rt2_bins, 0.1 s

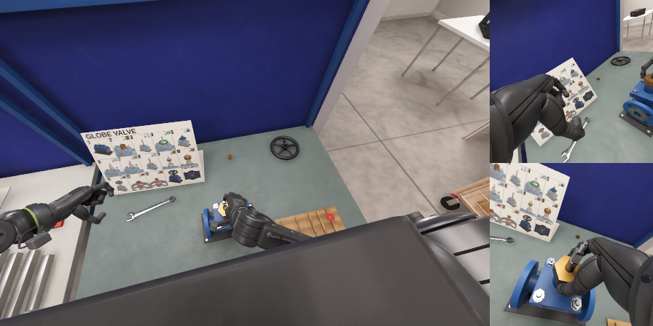R 321 4 182, 7 35 -93, 97 -23 -1, 51, tips 12 8 105, 21 71 105, 5 72 106, -8 34 49, -18 34 45. L 358 303 321, 0 -40 -92, -93 33 -14, 25, tips 13 -13 90, 13 -66 91, 6 -36 62, -8 -33 56, -18 -33 50. Base. Head -13 58. Camera 118 -14 797, 51 -12 -85, -23 -97 0

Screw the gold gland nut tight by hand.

0 128 128 128 128 128 128 71 128 128 128 128 128 128 128 128 128 128 128 129 128 127 129 128 128 128 128 128 128 174 128 128 128 128 128 128 128 128 128 128 128 128 128 128 128 128 128 128 128 128
